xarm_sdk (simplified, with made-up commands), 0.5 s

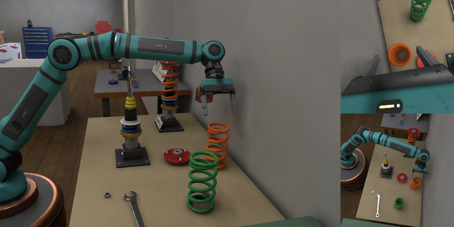R 810 -554 221, -15 -51 -85, -96 29 -1, 99. Camera 194 -1256 529, 47 82 -33, 87 -49 3
arm.set_servo_cartesian([810.4, -554.5, 220.6, -179.7, -31.9, -107.0])
arm.set_gripper_position(768)

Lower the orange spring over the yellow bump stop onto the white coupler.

arm.set_servo_cartesian([810.7, -555.5, 174.5, -179.6, -31.9, -107.0])
